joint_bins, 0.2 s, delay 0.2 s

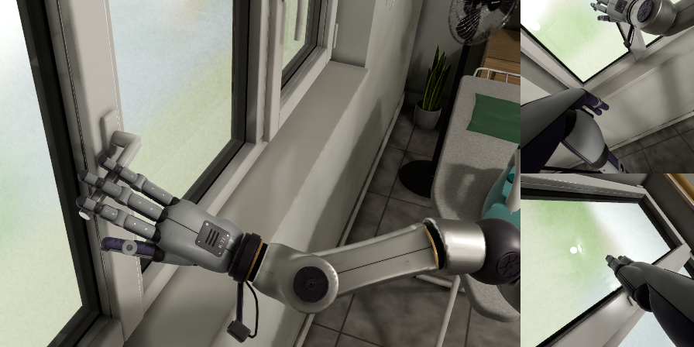R joints -21 47 63 -152 38 103, 793 -51 1276, 89 -32 -31, 42 36 83, 39, tips 62 114 82, 34 166 95, 5 173 106, -23 163 102. L joints -36 -7 106 -40 64 42, 394 212 1186, 0 0 -100, -100 0 0, 106, tips 17 12 136, 28 -115 137, 6 -116 138, -18 -116 134. Camera 510 476 1806, 16 -79 -60, -97 -23 4

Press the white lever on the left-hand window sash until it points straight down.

131 121 136 133 123 95 57 128 128 128 127 126 130 128 126 130 129 125 131 128 128 128 128 128 128 255 128 128 128 128 128 128 128 128 128 128 128 128
